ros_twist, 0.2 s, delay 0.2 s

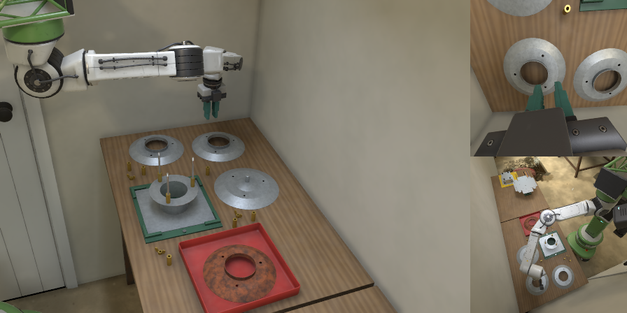R 914 45 163, -1 0 -100, -98 18 1, 22. Base. Camera 5 -1141 1044, 54 61 -58, 78 -63 6

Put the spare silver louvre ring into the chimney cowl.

twist: {linear: {x: 0.007, y: 0.021, z: -0.173}, angular: {x: 0.03, y: -0.01, z: -0.23}}
gripper: {position: 0.022}
cmd_vel: {linear: {x: 0.000, y: 0.000}, angular: {z: 0.00}}
